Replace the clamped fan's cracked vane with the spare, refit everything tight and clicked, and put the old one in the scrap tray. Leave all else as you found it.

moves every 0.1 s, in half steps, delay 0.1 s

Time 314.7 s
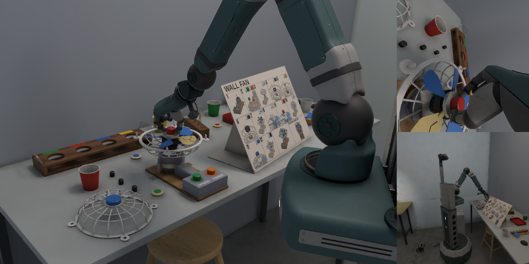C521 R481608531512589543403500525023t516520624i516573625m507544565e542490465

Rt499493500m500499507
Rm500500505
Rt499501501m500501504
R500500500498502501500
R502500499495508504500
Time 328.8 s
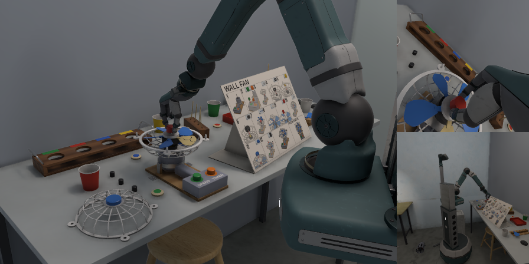C521 R481607531500600500434500575010t516528624i515564625m507544569e543490467

hold
Ri502486496m500500497
hold
hold
Rm500500497
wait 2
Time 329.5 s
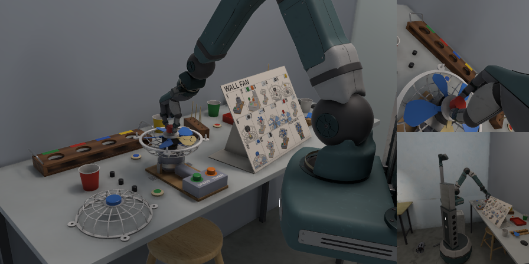C521 R481607531500600500434500575010t516528624i515564625m507544564e543490467

R500486500
R503472501
R523460499500504500500
R546458497500508500500
R571466496500512500500
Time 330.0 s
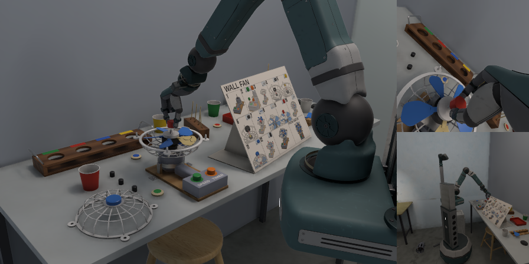C521 R485600532500600500435500576010t516529624i515564625m507544563e549487462

R591482497499516498500
R600492498499518498500
R602500497499520498500
R594506498500518500500
R584516500500516500500
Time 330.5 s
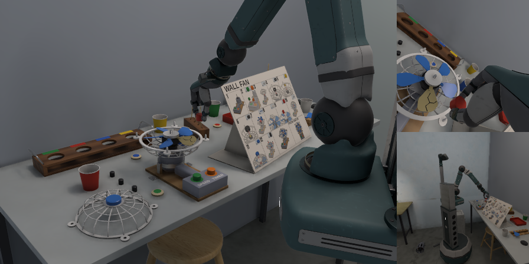C521 R509597530500600500448500585010t516529624i515564625m507544563e560482454

R560542500499512498500
R537572503499508498500
R522592502
R515598501500502500500
R509598501500502500500
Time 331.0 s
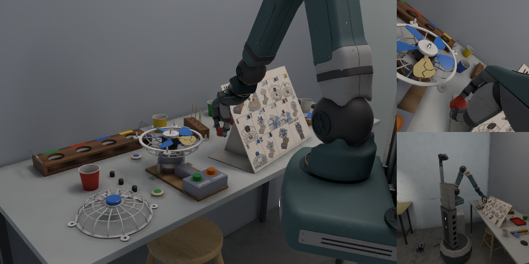C521 R520614530500600500455500589010t516529624i515564625m507544563e556487467

R505596502
R503586501
R502574499
R502556499
R502538499
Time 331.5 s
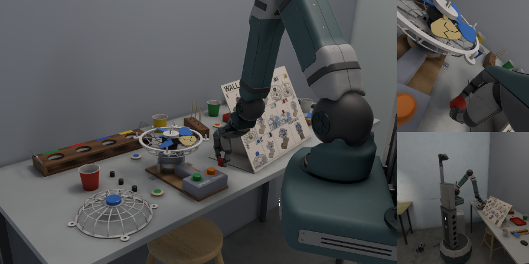C521 R521637530500600500456501590010t516529624i515564625m507544563e547500485

R500518500
hold
hold
Rt500511497i502489497m500501500
R500498500t500504499i501496499
